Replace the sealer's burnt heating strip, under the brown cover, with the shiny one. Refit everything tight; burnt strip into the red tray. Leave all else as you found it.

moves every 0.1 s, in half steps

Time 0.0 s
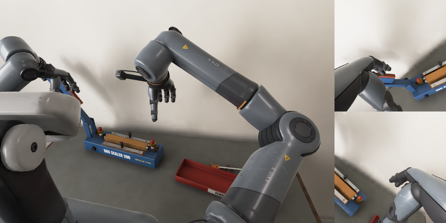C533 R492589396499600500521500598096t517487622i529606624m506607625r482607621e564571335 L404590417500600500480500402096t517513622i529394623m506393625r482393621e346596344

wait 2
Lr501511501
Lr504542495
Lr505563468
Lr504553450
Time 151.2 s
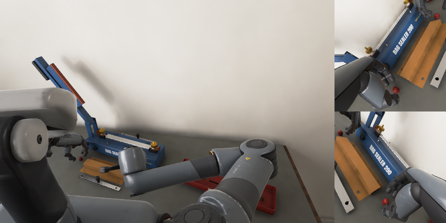C533 R468657385500600505494495600027t517525624i525569625m506569625r487540567e561603350 L402658410498600510428505431028t517476623i525431625m506431624r487460567e334608316

R502526500 L498526500
R500516500 L500516500
hold
Rt500499500
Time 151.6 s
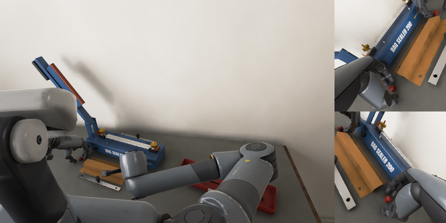C533 R468660385500600505494495600027t517525624i525569625m506569625r487540567e561605350 L402660410498599510428505431028t516476623i525431625m506431624r487460567e334609316

Rt500502500i500496500m500497500 Lt501498500i500505499m500502500
Rt500505500i499494500m500495500 Lt500496500i499507499m500504500
Ri499494500m500495500 Lm500504500
Ri499494500m500495500 Lt500495500i500504500m500505500
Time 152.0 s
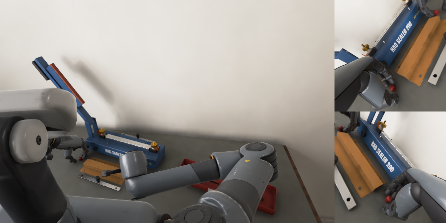C533 R468660385500600505494495600019t516528624i525563625m506564625r487540567e561605350 L402660410498600510428505431022t516475623i525438624m506435624r487460567e334609316

Rt500505500i499494500m500495500 Li500504500m500505500
Rt500505500i499494500m500495500 Lt501495500i500504500m500505500
Rt500506500i499493500m500494500 Lt501495500i500504500m500505500
Rt501506500i499493500m500494500 Lt501494500i500504500m500505500
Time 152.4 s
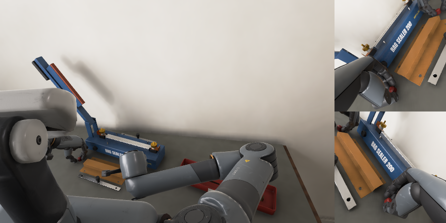C533 R468660385500600505494495600009t516531624i524556626m506558625r487540567e561605350 L402660410498600510428505431014t516472624i524442624m506441624r487460567e334609316

Rt501502499m500494499 Lt501494500i500504500m500505500
Rt501505499i500497499m500499499 Lt501493500i500504500m500505500
Rt501510497i500496498m500498498r500501498 Lt501495499i500505500m500505500
Rt501513496i500496497m500498498r500500497 Lt501495499i500501500m500501500
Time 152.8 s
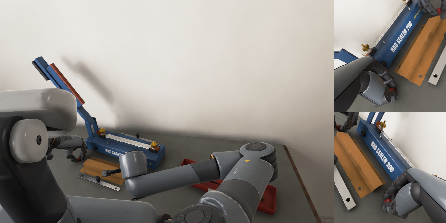C533 R468660385500600505494495600007t516532624i524554625m506557625r487540566e561605350 L402660410498599510428505431008t516470624i524446625m506445625r487460567e334609316

Rm500497498 Lt501491497i500502499m500502498r500500498
R500502502i500494498m500495498r500500497 Lt501487496i500503498m500503497r500500497
R500500502t501510498m500494498r500500497 L500504500
R500488502 L500494500i500505498m500505498r500500497
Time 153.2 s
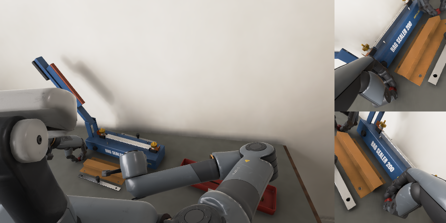C533 R468660385500600505494495600006t516533624i524554625m506557625r487540562e561605350 L402660410498600510428505431007t516468623i524445625m506444624r487460564e334609316

R500472502r500500497 L502478500t501489498r500500497
R503444505e510466498 L512450491m500506498
R511422512e511450495 L522430481r500500497
R528416533t501511497r500501498e523444485 L536418479
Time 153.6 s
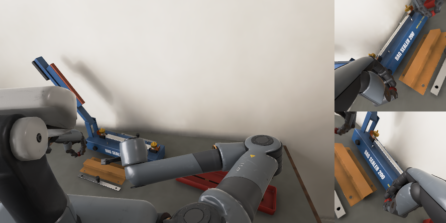C533 R470647387500600505494495600006t516533624i524554625m506557625r487540559e562599349 L405649407498600510428505431007t516468624i524445624m506444625r487460560e333605316

R543422554498500500500 L549418489498500502500
R552426566 L551426525r500499498e521526567
R554432568498502502500r500501498 L551440560e538550594
R547444563 L549450581
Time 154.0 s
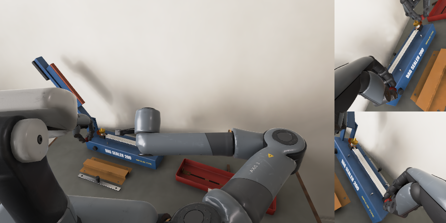C533 R480632401499600504495496600006t516533624i524554625m506557625r487542557e568589343 L416634415497600509428504431007t516468624i524445625m506444625r487459558e338608329

R541462554 L546454584r500499498
R525492531 L541466575
R508516508 L534484562
R500518500 L519504537
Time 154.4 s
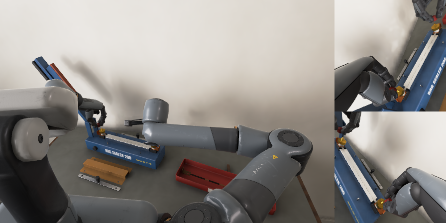C533 R485631407499600504495496600006t516533624i524554625m506557625r487542556e570588341 L424629430497600508428504431007t516468624i524445625m506444625r487458556e349611347

L503518514
L498516500
hold
hold
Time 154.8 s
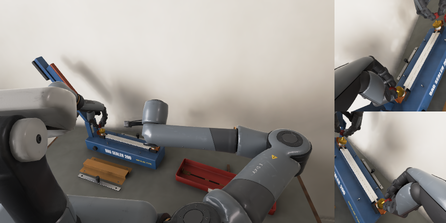C533 R484631407499600504495496600006t516533624i524554625m506557625r487542556e570588341 L424631431497600509428504431007t516468624i524445625m506444625r487458556e349612348

hold
R498506502 L502504502
R495510505 L505510503
R497512505 L505512503
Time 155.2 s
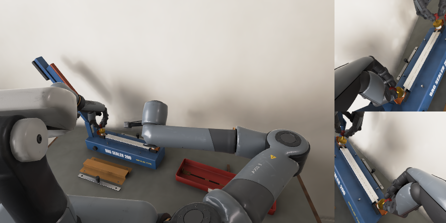C533 R484632407499600504494496600006t516533624i524554625m506557625r487542556e569589342 L425633431497600509428504431007t516468624i524445625m506444625r487458556e350613348

R498512502 L502512502
R500510500 L500510500
R500508500 L500508498
R500506500
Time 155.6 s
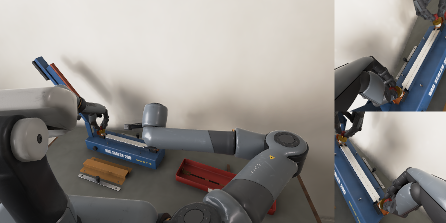C533 R484635407499600504495496600006t516533624i524554625m506557625r487542556e569590342 L425635431497600509428504431007t516467624i524445625m506444625r487458556e350614348

hold
hold
hold
R500500500t503522492i499489496m500490495r500500501 L500502500t503479492i499511496m500511494r500500501
R500504500 L500504500
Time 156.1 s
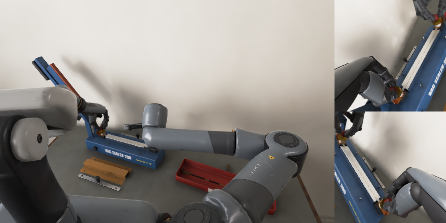C533 R484635408499600504495496600006t516533624i524554625m506557625r487542556e569590342 L425635431497600509428504431006t516467624i524445624m506444625r487458557e350614348

Rt501507498i500496499m500497499 Lt501493498i500503499m500504498
Rt500498500i500501500m500501500r500500499 Lt500501500i500499500m500499500r500500499
Rt500498500i500502500m500502500r500500499 Lt500502500i500498500m500498500r500500499
Rt500498500i500503500m500502500 Lt500502500i500498500m500498500
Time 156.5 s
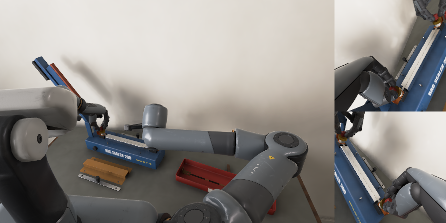C533 R484635408499600504495496600009t516531624i524555625m506558625r487542556e569590342 L425635431497600509428504431009t516469624i524444625m506443625r487458557e350614348

Rt500498500i500503500m500503500 L500500500t500503500i500497500m500497500
Rt500495500i501508500m500506500r500499502 Lt500505500i501493500m500493500r500501502
Rt500493500i501511500m500508500r500499505 Lt500505500i501490500m500490500r500501505
Rt501497500m500506500r500498507 Lt500503500i501492500m500493500r500501505
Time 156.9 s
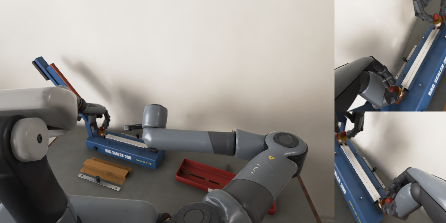C533 R484636408499600504495496600020t516527624i525562625m506564625r487541558e569591342 L425635431497600509428504431020t516473624i525437625m506436625r487459558e350614348

Ri500505500m500503500r500499506 Lt501500500i500496500r500501506
Rr500500505 Lr500501506
hold
R500498500t500501500i500499500m500499500r500500502 L500498500t500499500i500501500m500501500
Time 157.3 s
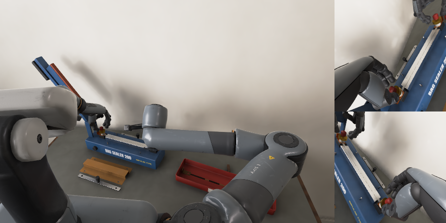C533 R484635408499600504495496600024t517526624i525567625m506567625r487540565e569591342 L425635431497600509428504431024t517473624i525433625m506433625r487460566e350614348

R500490500 L500490500
R500480502r500500501 L502482502
R502478516 L511478512
R503482530 L522482524
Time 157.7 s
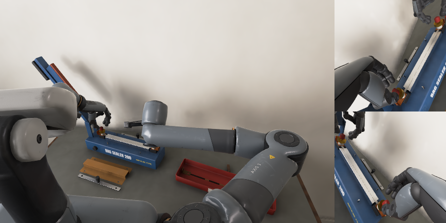C533 R484632409499600504495496600023t517527624i525566625m506566625r487540566e569589342 L426632432497600509428505431022t517473624i525434625m506434625r487460566e351613350

R503498530 L519500522
R502516518 L511516514
R501526506 L503524503
R502538502e500512500 L500536502
